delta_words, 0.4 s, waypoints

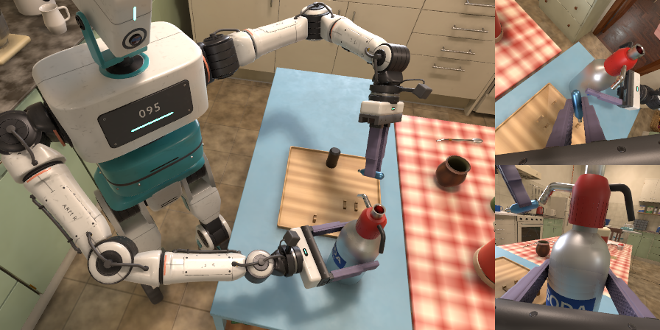R 273 728 346, 96 11 26, 26 0 -97, 96. L 303 626 488, -5 81 -59, -71 -44 -55, 17. Base. Camera 1677, 0 78 63, 100 0 0

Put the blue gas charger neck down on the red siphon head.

R right 0 tipaway 0 close 10 L left 15 up 97 near 52 tipnear 30 cw 17 tipright 17 close 17 B500500500
